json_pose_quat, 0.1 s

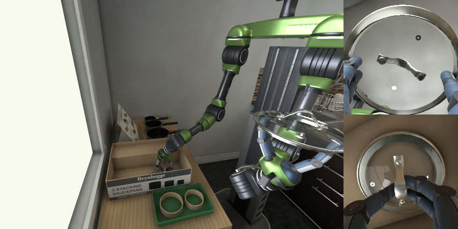R 585 -167 50, 0 0 -100, -85 53 0, 3, tips 0 -10 144, 12 10 146, -12 11 145. L 514 370 590, 0 0 100, -17 99 0, 122, tips 0 72 147, 12 -67 149, -12 -68 149. Base. Camera 923 515 768, -44 -80 -40, -88 47 3
{"right": {"position": [0.585, -0.167, 0.050], "rotation": [0.000, -0.485, 0.875, 0.000], "gripper": 0.003, "thumb": [0.000, -0.010, 0.144], "index": [0.012, 0.010, 0.146], "middle": [-0.012, 0.011, 0.145]}, "left": {"position": [0.514, 0.370, 0.590], "rotation": [0.996, -0.001, 0.001, 0.086], "gripper": 0.122, "thumb": [0.000, 0.072, 0.147], "index": [0.012, -0.067, 0.149], "middle": [-0.012, -0.068, 0.149]}, "base": [0.000, 0.000, 0.000]}

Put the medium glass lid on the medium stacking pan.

{"right": {"position": [0.585, -0.168, 0.052], "gripper": 0.000, "thumb": [0.000, 0.000, 0.139], "index": [0.012, 0.001, 0.141], "middle": [-0.012, 0.001, 0.142]}, "left": {"position": [0.514, 0.370, 0.591], "gripper": 0.126, "thumb": [0.000, 0.098, 0.131], "index": [0.012, -0.090, 0.138], "middle": [-0.012, -0.090, 0.138]}}
